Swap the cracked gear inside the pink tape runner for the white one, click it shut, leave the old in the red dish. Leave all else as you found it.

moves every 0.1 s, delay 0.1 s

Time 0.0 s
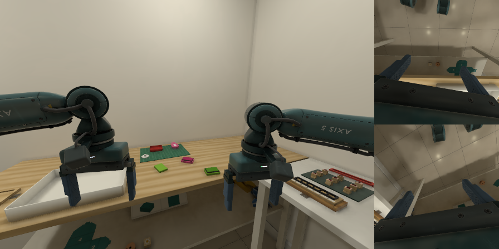C512 R539562319500600500401500487110e607520291 L452555316500600501401500487110e391512272

hold
B501499503
B504495510
B509490521
B515485532
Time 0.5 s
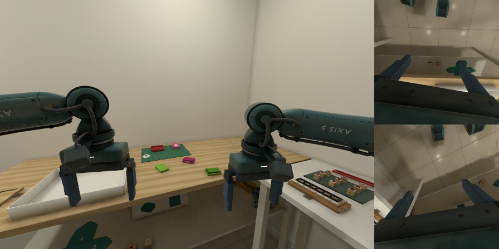C512 R539562319500600500401500487110e608520290 L452555316500600501401500487110e391512273

B519481542
B523477551
B527473559
B531470567
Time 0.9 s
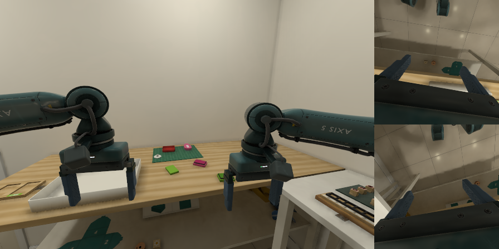C512 R539562319500600500401500487110e607520291 L452555316500600501401500487110e391512272

B533468572
B536466578
B537465581
B538464583
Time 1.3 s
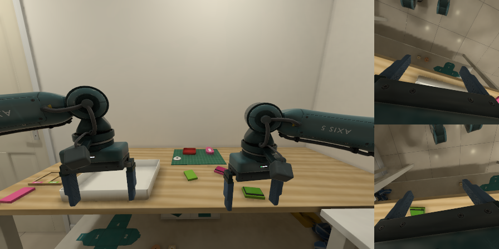C512 R539562319500600500401500487110e607520285 L452555316500600501401500487110e391512273

B539464583
B539464582
B537465580
B535467577
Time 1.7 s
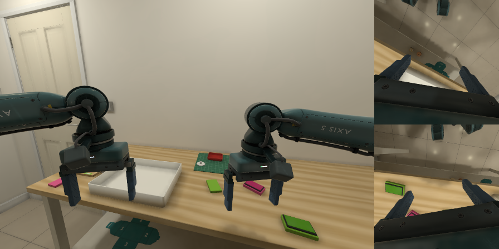C512 R539562319500600500401500487110e607520285 L452555316500600501401500487110e391512273

B532469571
B529472564
B526475556
B522478549
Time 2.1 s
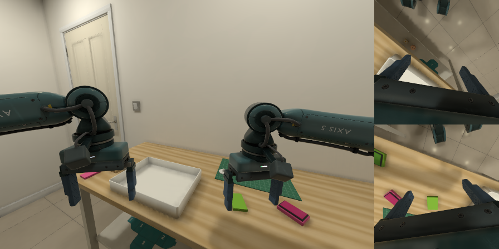C512 R539562319500600500401500487110e607520291 L452555316500600501401500487110e391512272

B517482539
B512487529
B508492518
hold
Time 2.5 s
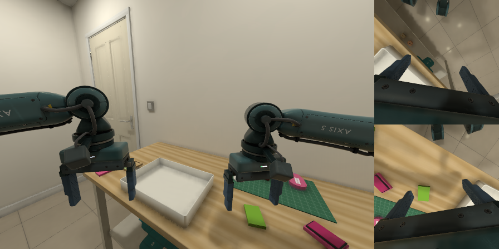C512 R539562319500600500401500487110e607520289 L452555316500600500401500487110e391512272

hold
hold
hold
hold
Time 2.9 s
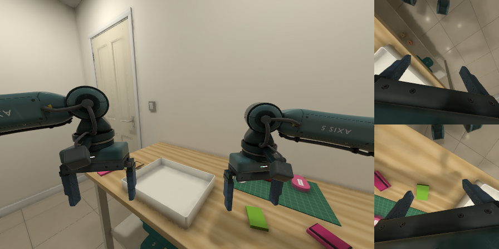C512 R539562319500600500401500487110e607520291 L452555316500600501401500487110e391512272

R517502512501504503464 L518501505493499489475
R535504524502508505500 L535501510485497478500
R546506531502511506500 L545501515481495473500
R545506531502511505500 L544501515481493473500
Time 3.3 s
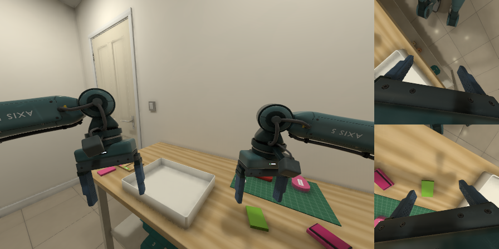C512 R551564326494600502400494497087e614526285 L464556319524596484404521481090e394518279

R543505530502511504500e516515484 L543500514481491473500e511523522
R544506530502511503500e513512486 L542500515481490475500
R545507531503511502500e510510489 L542500515481488476500
R544508531503511501500 L541501516480486477500
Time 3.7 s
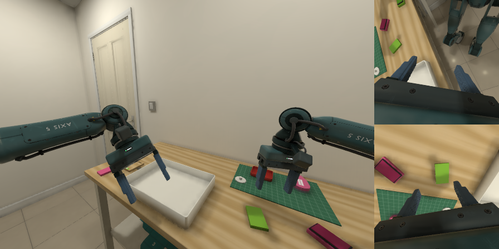C512 R567566337490599505401489510074e619531281 L479556325555577468418544463085e398525286

R544508530502512500500 L539501516480485479500
R545509529501512499500 L538501517479484480500
R545510529501512498500 L538501518479483481500
R544510530502512497500 L538502519478482483500
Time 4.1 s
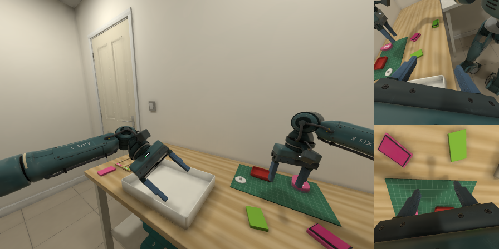C512 R588570351491599509405489529074e621535280 L498557332584542466448548429085e402541294

R544511530501512497500 L537503519478481484500
R545511529501512496500e492496512 L536504519477481486500e508525506
R546512529500512495500 L535505520476481487500e509523505
R545511529500511495500 L534506521476480489500
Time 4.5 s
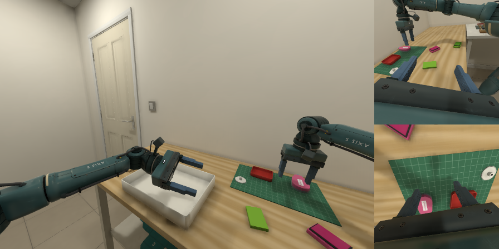C512 R607575363498599511411493545074e618534284 L513558341597514482479528406085e406552296

R542513527499511495500 L531507520476481490500
R537512524499510494500 L527507517478482492500
R524509516499507496500 L518507511486489495500
R510506508500503498500 L509505505
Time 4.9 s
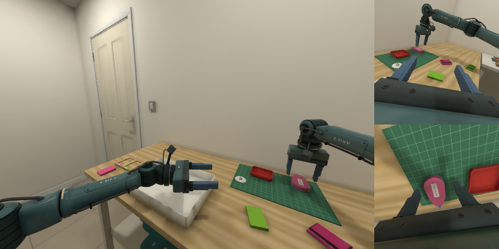C512 R622580372505600508417500556074e611534294 L524561347600500503503500400085e410559298

R502504503 L503504502
R500504502 L501504500
R499503501
hold
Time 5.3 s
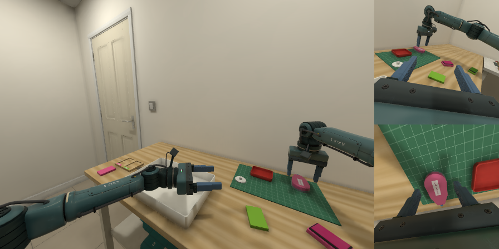C512 R623581373506599508418500557074e610535294 L525563348600500504504500400085e411560298

hold
hold
R504512501
R507523502500499500500
R506526502 L500501500
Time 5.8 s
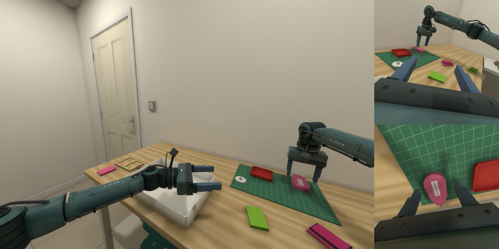C512 R623583373506599509418500557074e611536294 L525563348600500504504500400085e411561298

R503520502
R501512501
R501507501
hold
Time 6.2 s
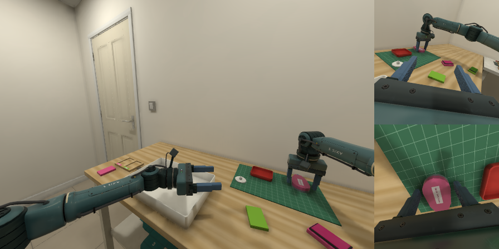C512 R625592374506599509417500556074e611539295 L525563348600500504504500400085e411561298

hold
hold
R500500500500500500460
R500500500500500500460
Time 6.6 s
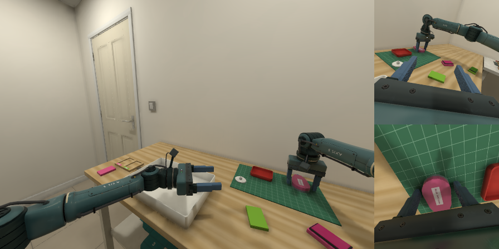C512 R625592374506599509417500556073e611540295 L525563348600500504504500400085e411561298

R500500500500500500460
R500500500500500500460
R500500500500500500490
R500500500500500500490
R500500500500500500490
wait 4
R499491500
